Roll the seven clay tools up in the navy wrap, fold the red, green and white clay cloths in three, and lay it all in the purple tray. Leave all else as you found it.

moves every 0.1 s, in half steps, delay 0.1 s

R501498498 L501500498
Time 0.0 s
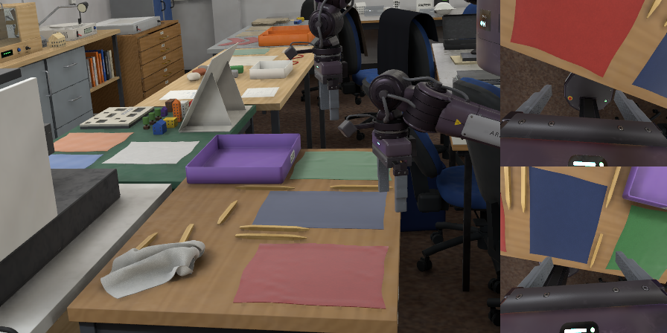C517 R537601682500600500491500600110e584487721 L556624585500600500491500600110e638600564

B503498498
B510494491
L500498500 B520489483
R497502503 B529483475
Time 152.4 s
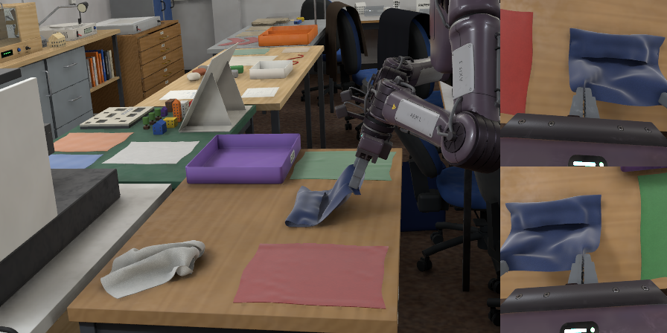C517 R551633677464593507520500598002e626588743 L543633640464593508521500598002e586587549

R457478511498500488500 L457478507498498488500
R457480509500502488500 L455478509498498488500
R455480509500502488500 L455480511496500489500
R453484510498500488500 L456486513496500489500
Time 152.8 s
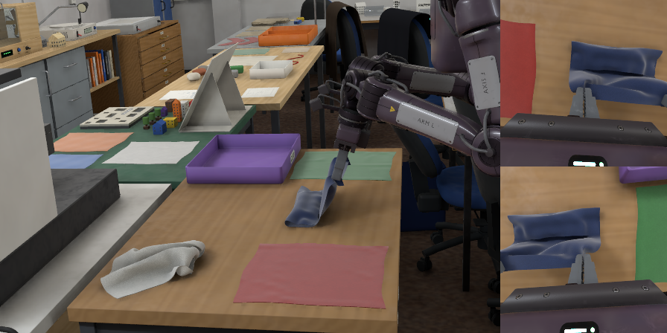C517 R542628680473596506520500598002e634597718 L534628641473596506520500598002e605597571

R455490507498500488500 L455490511498500488500
R457494507498500488500 L455492509497500486500
R457496509497500486500 L457496511497498486500
R457500509497500486500 L457500511497498486500
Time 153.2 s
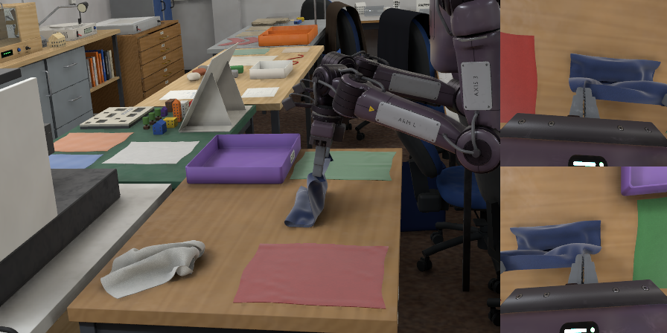C517 R530627682485599503520500598002e621600699 L522627644485599503520500598002e600600594

R458504507498500488500 L457504511498500488500
R460508506498500488500 L461508510498502488500
R465512507498500488500 L465512507498500490500
R469518507498500490500 L469518507498500490500
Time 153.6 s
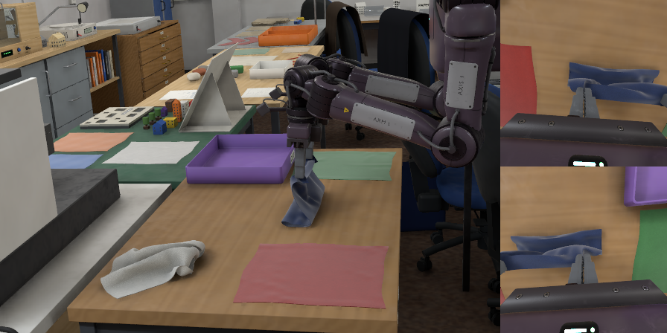C517 R521629684495600501520500598002e609599693 L513629646495600501520500598002e591599603

R471522506498500490500 L471522506498500490500
R471522506498500490500 L473522506498500490500
R473524506498502492500 L475524505498500492500
R478526504498500492500 L477526505498500492500
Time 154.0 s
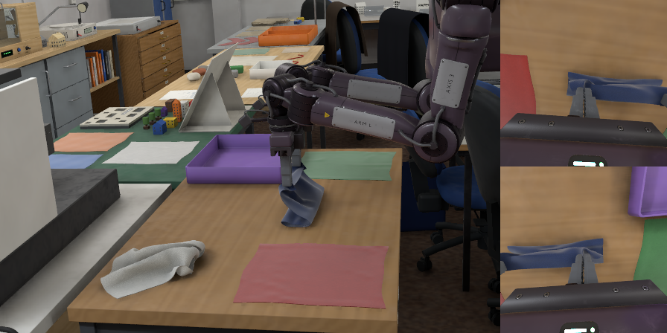C517 R514635685503600499521500598002e600598693 L506635647503600499521500598002e583598607

R483526506498500492500e472494512 L482526504498500492500
R486526503499500494500 L486526503499500494500
R488526502499500496500 L488526502499500494500
R492522502499500496500 L492522502e479496496
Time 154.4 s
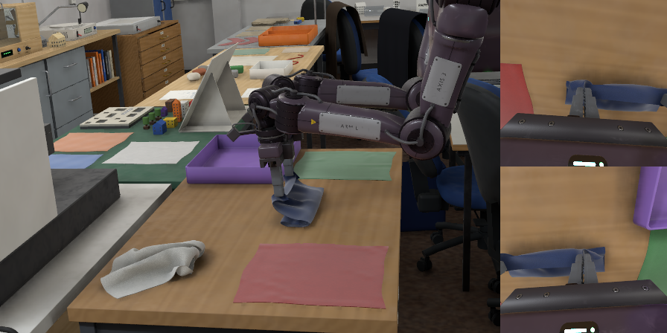C517 R510640686508600498520500598002e596597694 L503640648508600498521500598002e579597608

R494516501499500496500 L494516501499500496500e482498493
R498508500 L498510498e487498499
R500502500
hold
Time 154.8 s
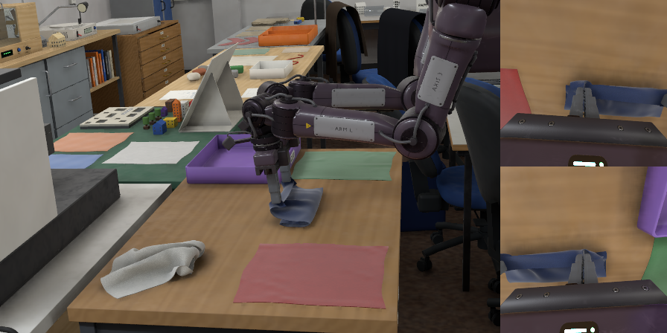C517 R509643686510599498520500598002e593596695 L501643648510599498521500598002e576596608

L502498502
hold
hold
hold
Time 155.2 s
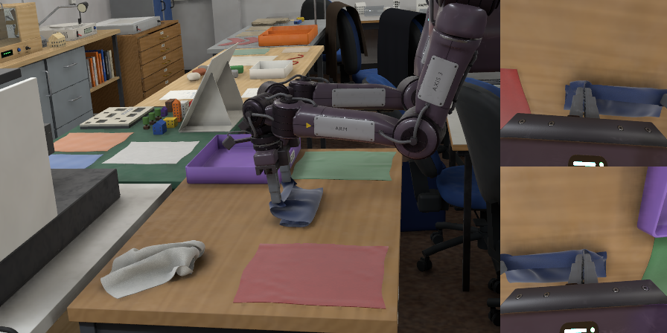C517 R509643686510599498520500598002e593596695 L501643649510599498521500598002e576596608

hold
hold
hold
hold
